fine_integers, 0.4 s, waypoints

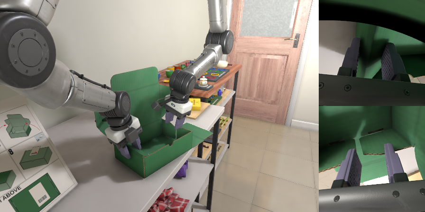R 56 -54 78, 21 -2 -98, 97 -11 21, 39. L 67 169 66, -3 -26 -97, -11 -96 26, 36. Base. Camera -389 576 457, 59 -72 -37, -78 -63 -1
5561,-5414,7777,22154,19865,2196,3922,6671,16880,6580,28768,-1595,-251,3551,0,0,0

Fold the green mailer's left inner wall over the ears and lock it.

5506,-5759,7027,22140,19887,2035,3987,6604,17123,3524,29514,-1627,-185,3185,-4,-24,0
